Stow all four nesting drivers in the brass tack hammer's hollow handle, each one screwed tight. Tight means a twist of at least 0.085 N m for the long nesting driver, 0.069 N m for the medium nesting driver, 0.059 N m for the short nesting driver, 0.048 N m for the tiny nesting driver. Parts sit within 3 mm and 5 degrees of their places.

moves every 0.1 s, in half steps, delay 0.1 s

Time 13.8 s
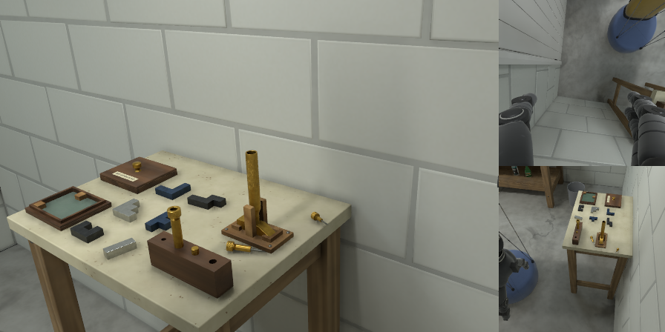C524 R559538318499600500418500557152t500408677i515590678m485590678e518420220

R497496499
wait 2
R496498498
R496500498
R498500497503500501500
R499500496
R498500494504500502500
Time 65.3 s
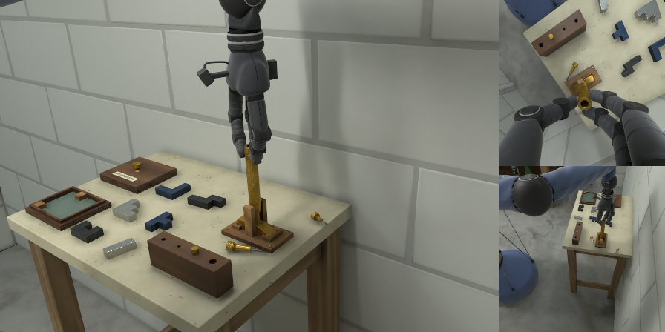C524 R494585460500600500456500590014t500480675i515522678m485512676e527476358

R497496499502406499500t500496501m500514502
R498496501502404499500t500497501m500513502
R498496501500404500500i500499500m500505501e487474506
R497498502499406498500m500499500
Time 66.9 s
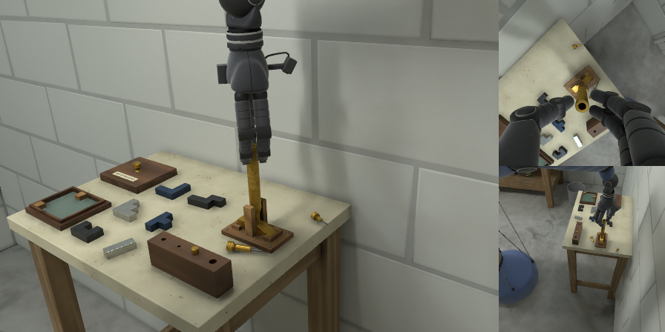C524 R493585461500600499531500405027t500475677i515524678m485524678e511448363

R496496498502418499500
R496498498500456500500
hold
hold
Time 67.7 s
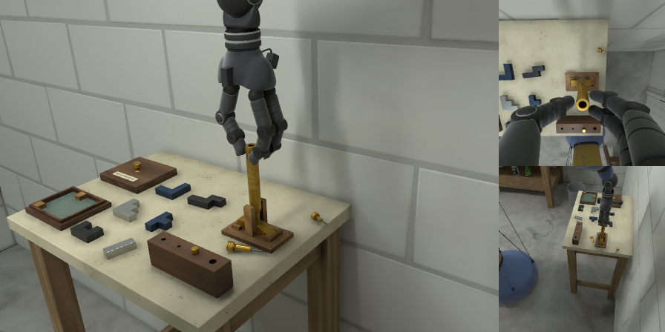C524 R492585460500600500572500431020t500478677i515521678m485521678e508445363

Rt500505500i500495500m500495500
Rt500499500i500498500m500495500
Rt500499500i500500499m500495500
Rm500495500
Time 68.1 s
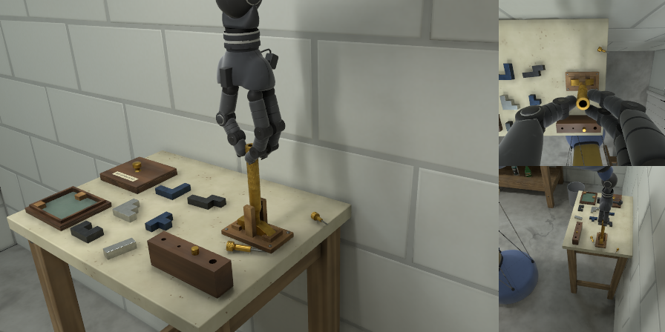C524 R492585461500600500572500430015t500479677i515519679m485515678e508445363

Rm500495500
Rm500495500
R497496499500504500500t500502499m500499499
R497496499500512500500t500508497i500495498m500496497
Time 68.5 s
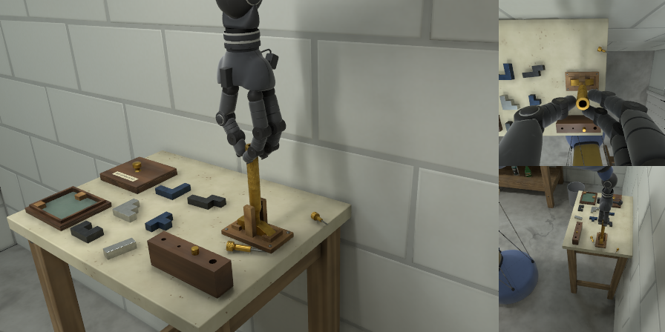C524 R492585461500600499572500430013t500479677i515519678m485510678e509445363

R497498499500524500500t500513495i500491497m500492496
R497498499500540500500i500491497
R498496501500566500500i500491497m500494498
R500498500500590500500t500511496i500489497
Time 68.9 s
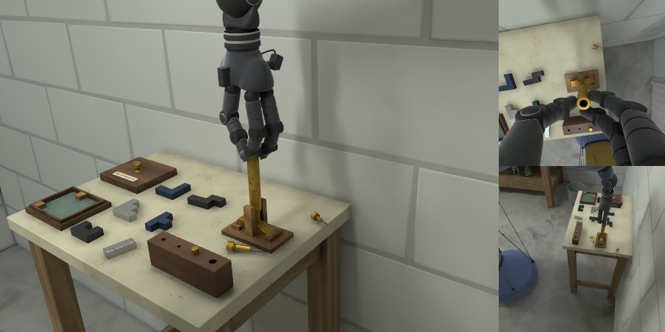C524 R492585461499600500552500414007t500482676i515518678m485505676e512449362

R502498499500600500500t500512495i500487496e525542498
R502498499500600500500t500514494i500486495m500495498
R499498498500600500500t500514494
R499498498498598501500t500515494i500485494m500495498
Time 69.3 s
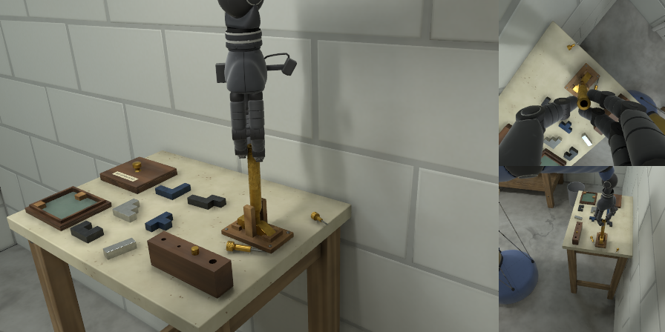C524 R493585461499600501478500402005t500483675i515518678m485505676e518457360

R499498498497596499500i500484494e513534501
R498498497499596498500
R497498495500598500500
R497498495500596500500m500497499e514538500
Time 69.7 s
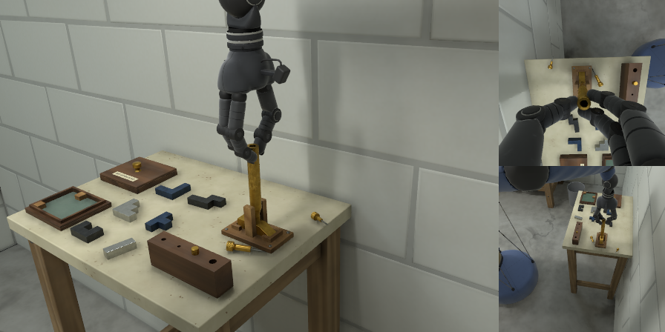C524 R493585461500600501417500444005t500483676i515517678m485503675e522465359

R496498493498596501500
R494498494498596501500e510532501
R493498493500596500500i500486494m500499500e510532501
R491498494500596500500e510534501
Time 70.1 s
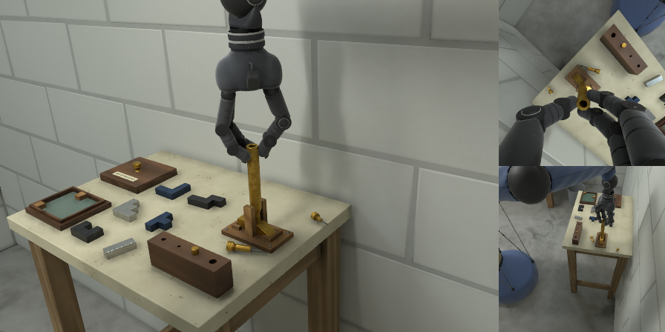C524 R494585460500600501401500515005t500483676i515517678m485503675e525471358

R491500494498596501500e506534506
R490500495498594501500e503532508
R490498495498590501500e501516504
R488498496500584500500e489476505
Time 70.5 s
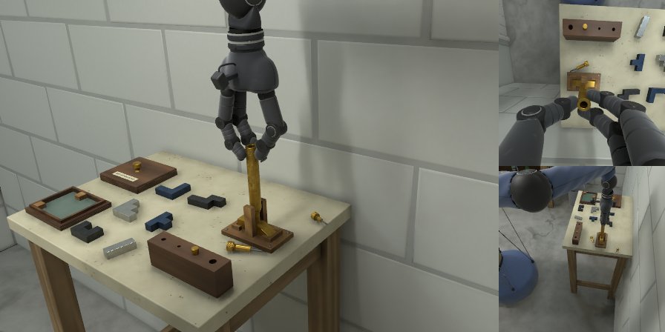C524 R494585460500600501437500578004t500484676i515517677m485504676e527476358

R489498498500574500500e476448511
R489496498498562501500e476454511
R492496498499550503500i500484493m500495498e491482504
R494496499501540502500
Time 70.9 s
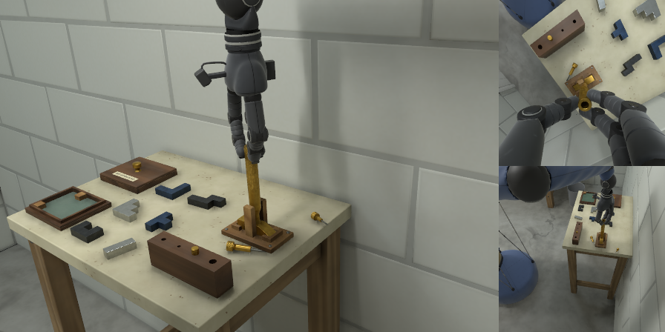C524 R493585459501600500486500599004t500485675i515518678m485506677e523466359

R494496499500528500500
R494496499500512500500
hold
R494496499500500500500i500482493m500498499
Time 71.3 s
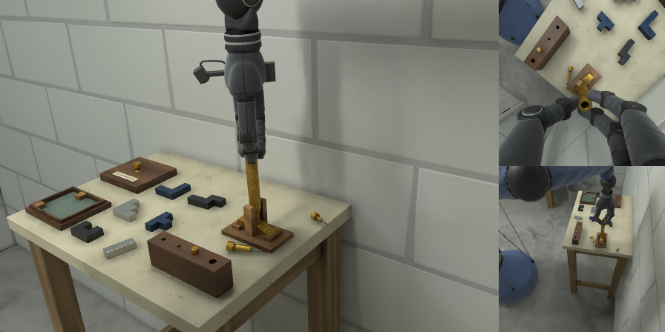C524 R493585459501600500503500600003t500485675i515518678m485504676e524468359

hold
hold
R494496499500530500500e494496506
R493496500500558500500e492490505
R493496500500554500500
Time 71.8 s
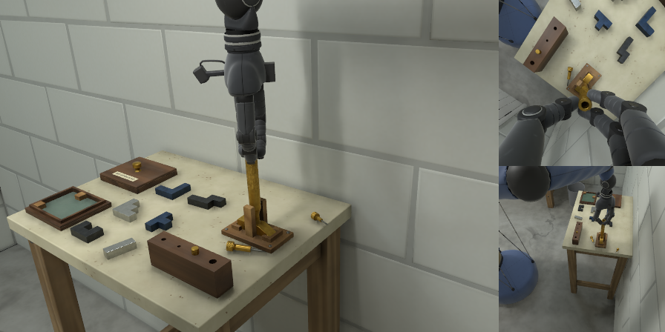C524 R493585459501600500520500598004t500485675i515518678m485504676e523466359

R494496499499540503500
R497498499501522502500
R497498499500506500500t500507497i500486495m500501501
Rt500509496m500500501
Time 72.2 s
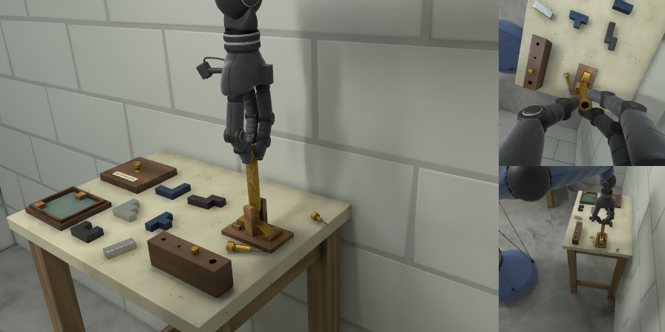C524 R492585459500600500543500590004t500485675i515518678m485505676e523468359

Rt500511495i500483493m500499500
R497496499500504500500t500512494i500481492m500498499e496500505
R496498501500526500500e499506503
R496498501500546500500t500507497i500486495m500503502
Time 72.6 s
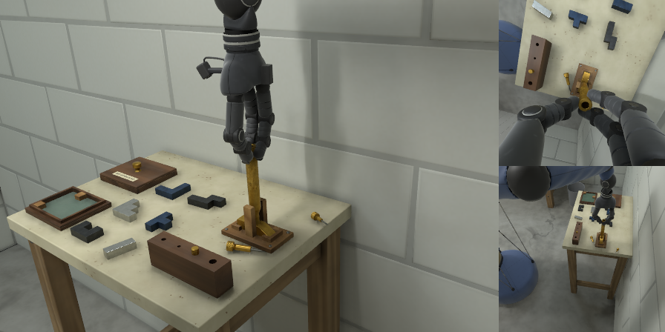C524 R492585459501600500547500588003t500485675i515518678m485504676e523467359

R497496499500544500500t500508497i500485494m500503501
R497496499500534500500t500510496i500483493m500501500
R496498501501518502500t500508497i500485494m500501500
hold
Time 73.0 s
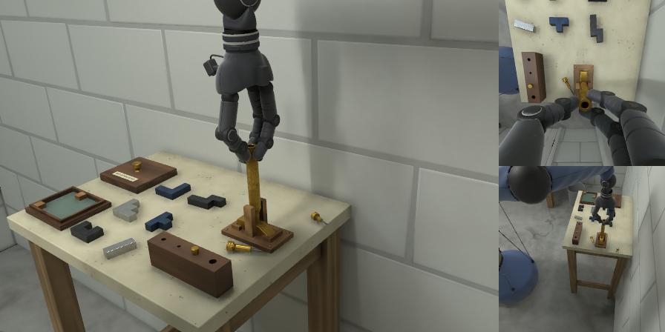C524 R492585460500600500571500571005t500485675i515518678m485506677e524470359

Rt500510496i500484493m500499500
Rt500511495i500483493m500498499
Rt500509496i500487494
R497496499500496500500t500503499i500495499m500499500
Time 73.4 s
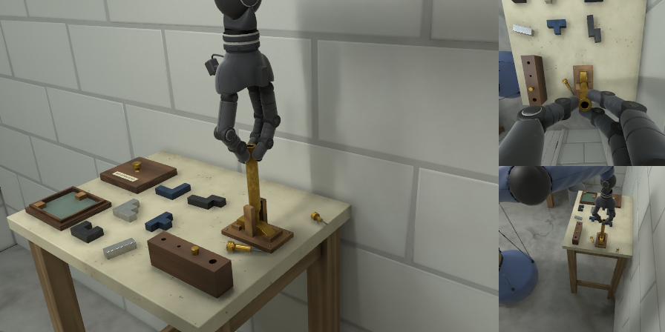C524 R492585460500600500571500570005t500485675i515518677m485506677e524471359

R497496499500486500500t500499500i500501500m500501500
R499496498500458500500t500498500i500502500m500503500e493490504
R498498497500428500500t500497500i500503500m500504500
R497496499502414499500t500496500i500503500m500506501e487476506
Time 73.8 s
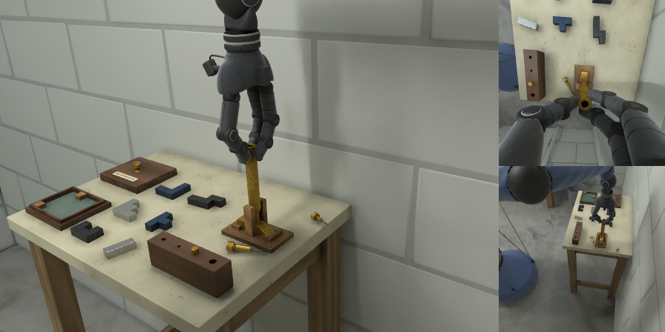C524 R492585459500600500552500585008t500483676i515522678m485505676e523468359

R499496498501410497500t500493500i500505499m500517501
R499496498499410498500t500494501i500505500m500520502
R498498501500412500500i500505500m500520502e486476504
R498496501500412500500i500501500m500514501
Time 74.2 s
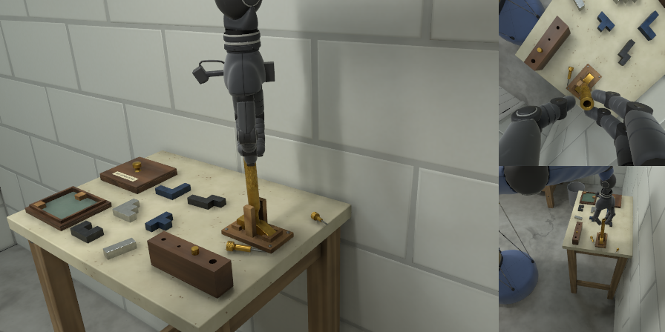C524 R493585459501600500494500600024t500477676i515527678m485519677e521463359

R499496498500412500500i500497500m500501500e483474506
R500496500500412500500i500495500m500495500
R500496500500418500500
R498496501502450499500m500496500
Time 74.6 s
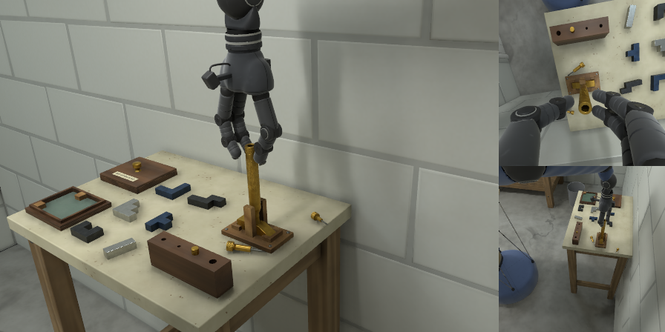C524 R493585460500600500427500568028t500475677i515525678m485527678e517454360

Re493494504
R497498499500498500500
hold
hold
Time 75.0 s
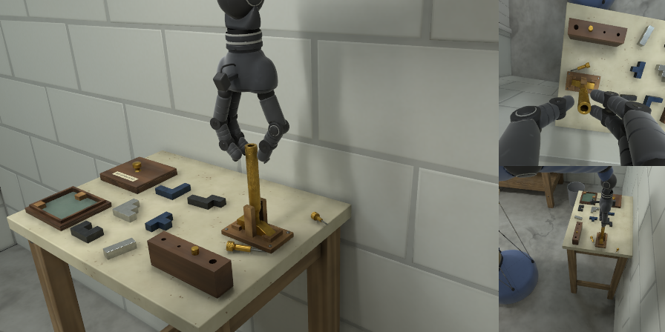C524 R493585460500600500417500556026t500475677i515524678m485524678e516453360

R503496505t500504500i500496500m500496500
R505496508t500505500i500495500m500495500
R502498506t500505500i500495500m500495500
Rt500505500i500495500m500495500
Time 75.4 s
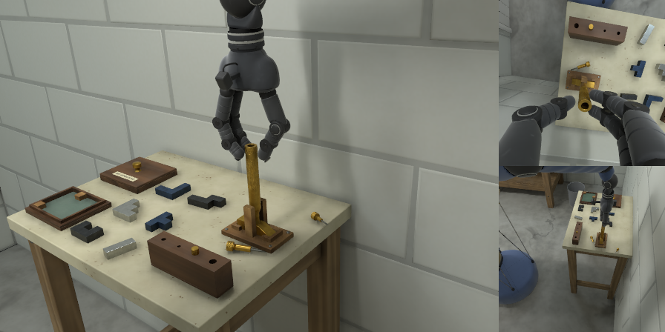C524 R494585461500600500418500557019t500479677i515521678m485521678e515453361

R497496499t500505500i500501500m500495500
Rt500505500i500501500m500495500
Rt500500499m500495500
Rt500502499i500498499m500499499
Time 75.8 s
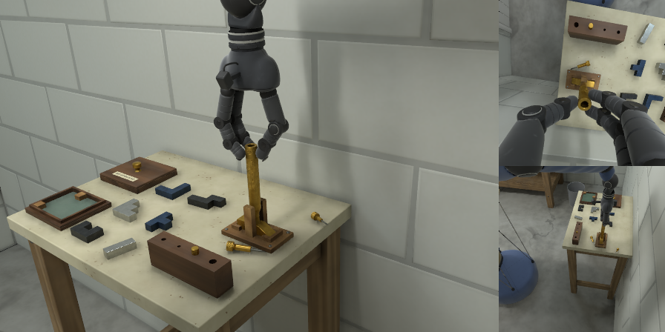C524 R494585461500600500418500557013t500483677i515521679m485516678e515453361

Rt500508497i500492498m500496498
Rt500514495i500488496m500491496
Rt500518492i500485494m500488495
Rt500512495i500489496m500493497
Rm500494498
R497496499500506500500
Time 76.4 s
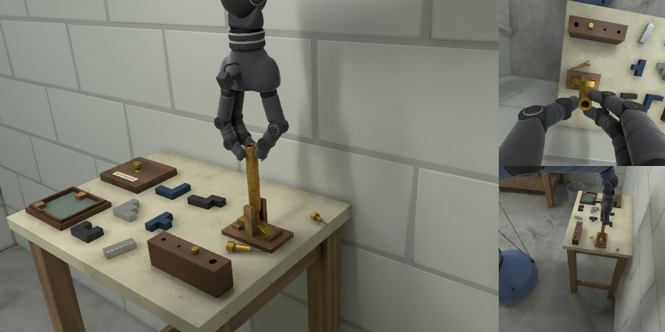C524 R494585461500600500418500557009t500485676i515519678m485513677e515453361

R497496499500532500500
R496498498500556500500
R496498498500554500500
R496496501500540500500e503516505
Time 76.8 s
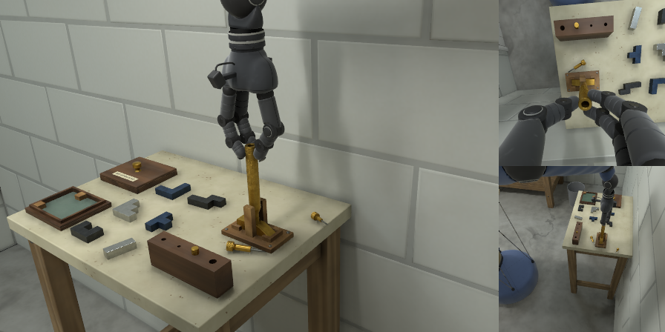C524 R494585461500600500440500580009t500485676i515519678m485513677e518457360

R496498501500522500500t500512495i500489496m500492497
Rt500514494i500487495m500491496
Rt500516493i500486495m500491496
hold
Rt500512495i500489496m500494498
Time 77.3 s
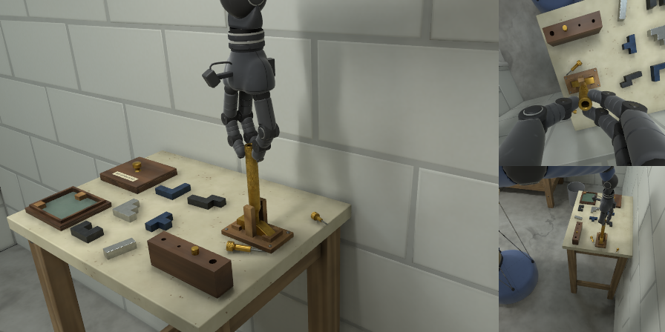C524 R494585461500600500448500585009t500485676i515520678m485512677e518458360

Rt500504499i500496499m500498500
Rt500499500i500501500m500501500
Rt500498500i500502500m500502500
Rt500497500i500503500m500504500
Rt500497500i500504500m500505500
R497496499t500494500i500505500m500508501
Ri500502500
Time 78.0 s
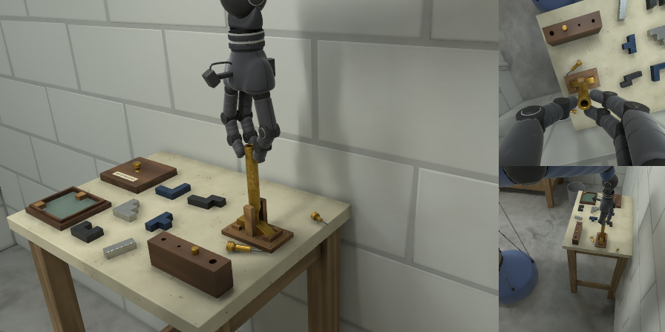C524 R494585461500600500448500585017t500480677i515524678m485516677e518458360

Ri500498500
hold
Rm500501500
Rm500501500
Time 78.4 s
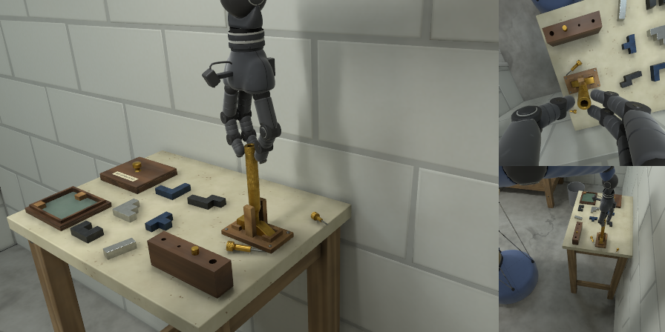C524 R494585461500600500448499585024t500476677i515523678m485521678e518458360

R496488498
R487448492499504498500
R475412483500510500500
R451444461500516500500e506472477
